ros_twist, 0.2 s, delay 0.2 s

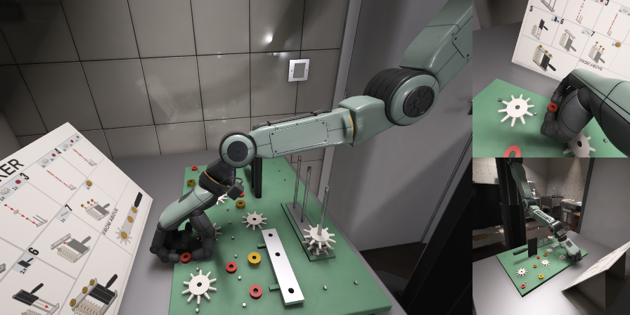R 753 164 15, -2 29 -96, 100 8 0, 11, tips 23 34 128, 24 77 130, 8 52 88, -13 48 78. Base. Camera 631 481 422, 2 -89 -46, -100 0 -4

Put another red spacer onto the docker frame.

twist: {linear: {x: 0.000, y: 0.000, z: 0.002}, angular: {x: 0.00, y: 0.00, z: 0.00}}
gripper: {position: 0.003}
thumb: {thumb_x: 0.000, thumb_y: 0.011, thumb_z: 0.001}
index: {index_x: 0.005, index_y: -0.016, index_z: 0.000}
middle: {middle_x: 0.000, middle_y: 0.000, middle_z: 0.000}
ring: {ring_x: 0.000, ring_y: 0.000, ring_z: 0.000}
cmd_vel: {linear: {x: 0.000, y: 0.000}, angular: {z: 0.00}}
